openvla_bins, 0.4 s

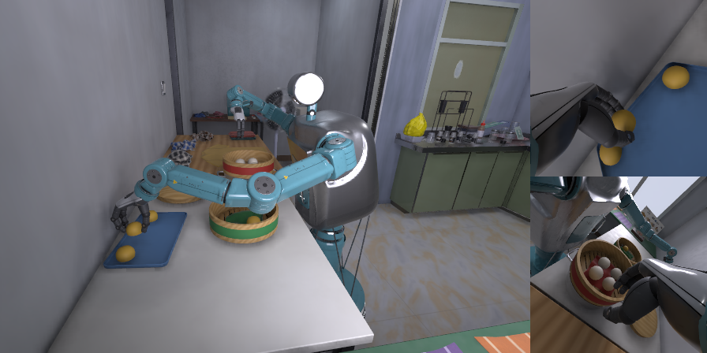R -126 -212 1305, -3 93 36, 18 36 -92, 40, tips 15 19 124, 21 74 125, 4 74 125. L -397 155 781, -7 93 36, 99 10 -7, 41, tips 15 -18 125, 21 -74 126, 4 -74 125. Base. Camera 1274, 3 -93 -36

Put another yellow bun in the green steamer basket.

128 128 128 128 128 128 107 128 128 128 128 128 128 128 128 128 170 94 127 127 146 135 68 128 128 128 128 128 128 128 128 128 128 128 128
